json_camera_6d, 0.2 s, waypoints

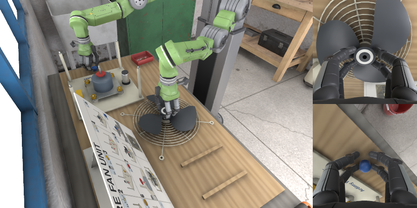R -364 -208 1084, -1 72 70, 30 -66 69, 19, tips 18 -19 145, 18 16 145, -18 21 146, -18 -21 146. L 40 26 793, -1 72 69, 43 63 -65, 38, tips 18 26 147, 18 -28 147, -18 -26 147, -18 27 147. Base. Camera 630, 1 -72 -69
{"right": {"position": [-0.364, -0.208, 1.084], "rotation": [-0.955, -0.211, 0.209, 0.297, -0.664, 0.687], "gripper": 0.019, "thumb": [0.018, -0.019, 0.145], "index": [0.018, 0.016, 0.145], "middle": [-0.018, 0.021, 0.146], "ring": [-0.018, -0.021, 0.146]}, "left": {"position": [0.040, 0.026, 0.793], "rotation": [0.902, -0.296, 0.314, 0.431, 0.628, -0.648], "gripper": 0.038, "thumb": [0.018, 0.026, 0.147], "index": [0.018, -0.028, 0.147], "middle": [-0.018, -0.026, 0.147], "ring": [-0.018, 0.027, 0.147]}, "base": [0.000, 0.000, 0.000]}

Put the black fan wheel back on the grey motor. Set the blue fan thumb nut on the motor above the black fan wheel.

{"right": {"position": [-0.364, -0.208, 1.084], "rotation": [-0.955, -0.211, 0.209, 0.297, -0.664, 0.686], "gripper": 0.000, "thumb": [0.018, -0.002, 0.137], "index": [0.018, -0.009, 0.133], "middle": [-0.018, -0.008, 0.132], "ring": [-0.018, 0.008, 0.133]}, "left": {"position": [0.040, 0.026, 0.793], "rotation": [0.902, -0.296, 0.314, 0.431, 0.628, -0.647], "gripper": 0.020, "thumb": [0.018, 0.005, 0.139], "index": [0.018, 0.003, 0.134], "middle": [-0.018, 0.004, 0.134], "ring": [-0.018, -0.002, 0.135]}, "base": [0.000, 0.000, 0.000]}
